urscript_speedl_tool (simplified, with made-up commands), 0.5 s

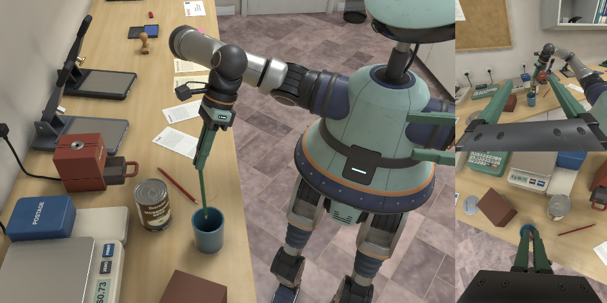R -62 594 581, -30 90 -32, -34 21 91, 7. L 315 417 472, -97 7 23, 22 -5 97, 80. Camera 847, 0 69 72, 100 0 0

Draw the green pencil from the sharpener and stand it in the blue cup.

right: speedl(in_tool([-0.056, 0.033, 0.126, 0.01, 0.01, 0.01]), a=5)
right: rq_move(255)
left: speedl(in_tool([0.000, 0.000, 0.000, 0.00, 0.00, 0.00]), a=5)
left: rq_move(0)
